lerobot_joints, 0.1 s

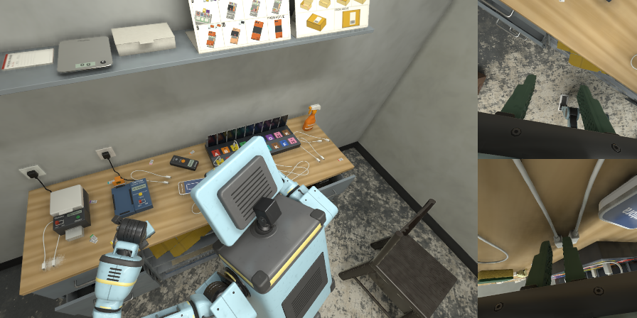R joints 127 2 -127 84 -96 95 154, 537 -142 830, 19 -67 -72, 96 28 -1, 15. L joints 151 71 -91 120 103 -100 51, 429 340 1101, 26 0 -97, 0 -100 0, 56. Torso joints 384. Base. Camera -21 333 2036, 41 -47 -78, -69 -72 6
{"right_j1.pos": 127.5, "right_j2.pos": 2.4, "right_j3.pos": -126.8, "right_j4.pos": 84.4, "right_j5.pos": -96.5, "right_j6.pos": 94.6, "right_j7.pos": 154.1, "right_grip.pos": 14, "left_j1.pos": 151.1, "left_j2.pos": 70.6, "left_j3.pos": -91.3, "left_j4.pos": 120.5, "left_j5.pos": 103.0, "left_j6.pos": -100.1, "left_j7.pos": 50.9, "left_grip.pos": 50, "t1.pos": 383.8, "forward.pos": 0.0, "left.pos": 0.0, "turn_left.pos": 0.0}

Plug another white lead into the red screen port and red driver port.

{"right_j1.pos": 126.7, "right_j2.pos": 2.6, "right_j3.pos": -127.3, "right_j4.pos": 83.9, "right_j5.pos": -97.2, "right_j6.pos": 93.9, "right_j7.pos": 154.0, "right_grip.pos": 14, "left_j1.pos": 151.1, "left_j2.pos": 70.6, "left_j3.pos": -91.3, "left_j4.pos": 120.5, "left_j5.pos": 103.1, "left_j6.pos": -100.0, "left_j7.pos": 50.9, "left_grip.pos": 50, "t1.pos": 383.8, "forward.pos": 0.0, "left.pos": -0.1, "turn_left.pos": 0.0}
